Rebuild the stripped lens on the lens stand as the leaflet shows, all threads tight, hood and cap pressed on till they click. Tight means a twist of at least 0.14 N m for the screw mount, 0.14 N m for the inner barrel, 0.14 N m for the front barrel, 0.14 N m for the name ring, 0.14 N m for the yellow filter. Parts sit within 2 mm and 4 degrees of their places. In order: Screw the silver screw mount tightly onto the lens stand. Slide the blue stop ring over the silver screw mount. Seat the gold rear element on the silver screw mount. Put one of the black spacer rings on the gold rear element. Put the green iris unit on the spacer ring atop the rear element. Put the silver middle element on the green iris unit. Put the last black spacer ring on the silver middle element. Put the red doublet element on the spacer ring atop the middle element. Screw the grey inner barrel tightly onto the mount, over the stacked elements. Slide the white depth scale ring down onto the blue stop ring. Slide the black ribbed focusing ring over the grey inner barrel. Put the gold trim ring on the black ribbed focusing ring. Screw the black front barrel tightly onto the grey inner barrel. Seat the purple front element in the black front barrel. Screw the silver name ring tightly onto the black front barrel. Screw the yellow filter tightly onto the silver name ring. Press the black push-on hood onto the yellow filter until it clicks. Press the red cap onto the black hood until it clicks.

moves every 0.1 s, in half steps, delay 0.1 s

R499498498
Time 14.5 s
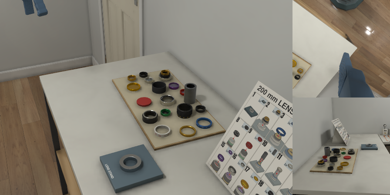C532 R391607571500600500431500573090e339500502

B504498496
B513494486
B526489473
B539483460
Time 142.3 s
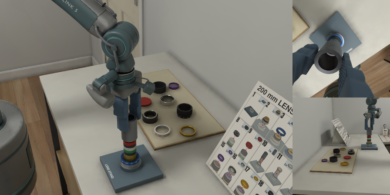C532 R484645444500600500448500415044e407529463

R498508501
R496508501
R496506501
hold
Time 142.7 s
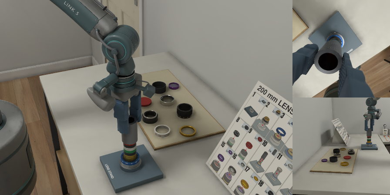C532 R484648444500600500448500415044e408530463

R498498501
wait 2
R498500501
R497508500
R496516501
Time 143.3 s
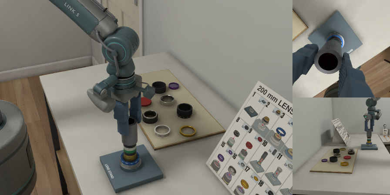C532 R484649444500600500448500415044e408530463

R496524501
R498528501
R498530501
R498530501
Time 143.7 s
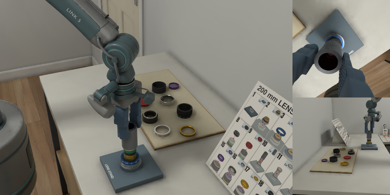C532 R484653444500600500448500415044e411532462

R496530501
R496526501
R496522501
R498514501
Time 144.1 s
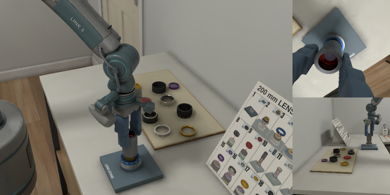C532 R484660444500600500448500415044e414534461

R498508501
R498502501
R497500500
hold
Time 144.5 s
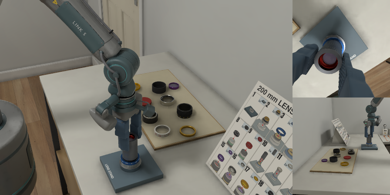C532 R484663444500600500448500415044e416534461

hold
R494498502500522500500
R490496506500550500500
R485496510500582500500
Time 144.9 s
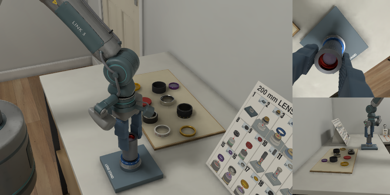C532 R484663444500600500440500420044e416534461

R486496515500604500500
R487496519500616500500
R491496521500618500500
R497496521500620500500
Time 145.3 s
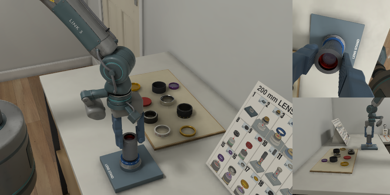C532 R482663448500600500402500478044e414533463

R500496521500620500500
R504496520500620500500
R509496516500620500500
R512496514500620500500
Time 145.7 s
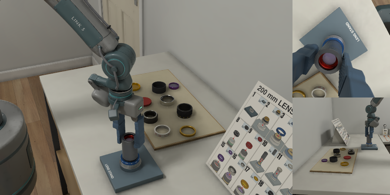C532 R483663452500600499418501557044e414533465

R515496511500620500500
R516496507502620499500
R518496503502620499500
R519496497500620500500
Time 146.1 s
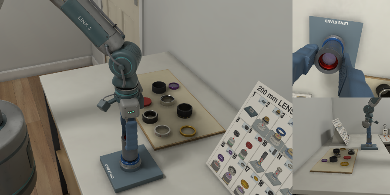C532 R486663454500600500486500599044e416534466

R518496493499620498500
R516496488499620498500
R514496485499620498500
R510496481497620500500
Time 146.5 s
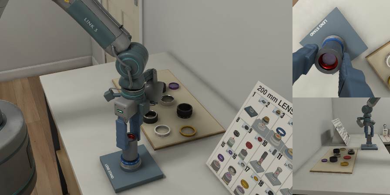C532 R491663453500600500563500578044e419536465

R506496479497618500500
R502496477497618500500
R498496476498620501500
R493496477498620501500
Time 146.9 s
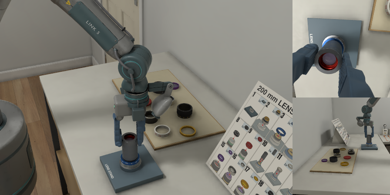C532 R493663449500600501600500507044e420537463

R489496478497618503500
R485496479497618503500
R480496483498620504500
R478496487498618504500
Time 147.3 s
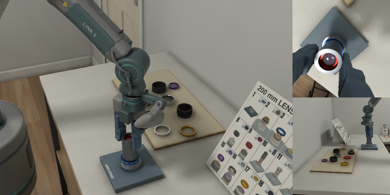C532 R491663445501600500572500431044e420537461

R477496491500614503500
R479494494500594503500
R483492499500570503500
R489492499500538503500
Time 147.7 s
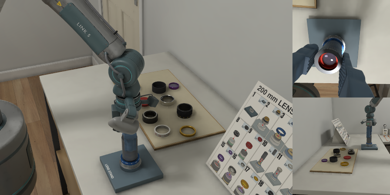C532 R488663443501600500509500400044e418536461

hold
R497492500501502502500
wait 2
R497496500500500500500
hold
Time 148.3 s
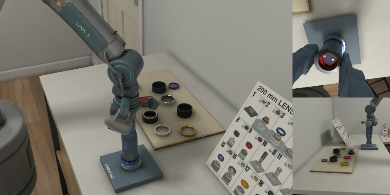C532 R487663443500600500497500400044e417535461

hold
hold
R498496501500500500500
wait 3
R497496500500498500510
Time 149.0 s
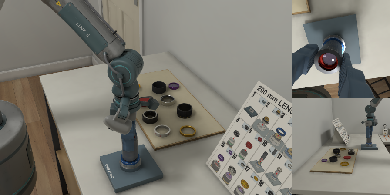C532 R487663443500600500496500400044e417535461

R497494500500498500509
R497494500501498502500
hold
R498498501500498500500
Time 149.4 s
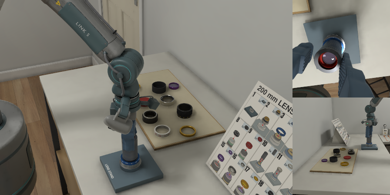C532 R487662443500600500497500400053e417535461

R499498498500490500500
R500500497500478500500
R507500499500454500500
R513498502500430500500
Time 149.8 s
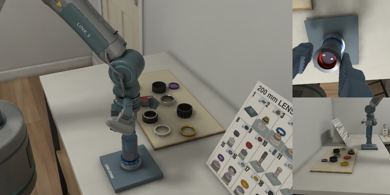C532 R487663443499600500507500400053e418536460

R518496508502406499500
R518498511502390499500
R516498515500384497500
R514496520500382497500
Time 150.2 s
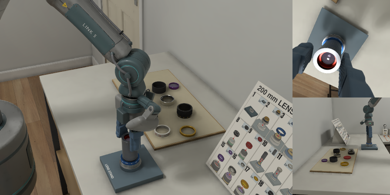C532 R491663444499600500568501427053e420537461

R510496523502382499500
R504498526500382500500
R498498525500382500500
R492496525502382499500
